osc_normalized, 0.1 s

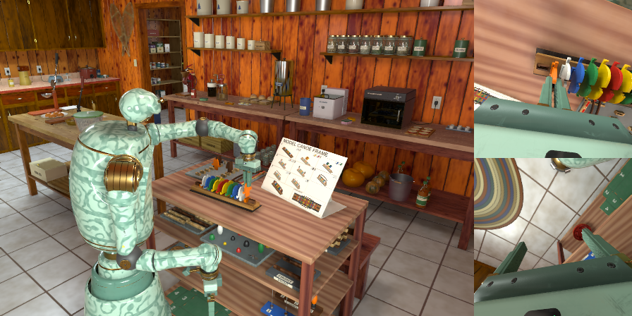R 372 -296 617, 0 0 -100, 0 100 0, 110. L 581 91 919, 0 0 -100, -70 71 -1, 6. Base. Camera 307 -1350 1569, 15 93 -34, 99 -15 0

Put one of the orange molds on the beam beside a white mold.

[0.000, 0.000, 0.000, 0.000, 0.000, 0.000, -1.00, -0.002, 0.000, -0.008, 0.000, 0.000, 0.000, 1.00, 0.000, 0.000, 0.000]
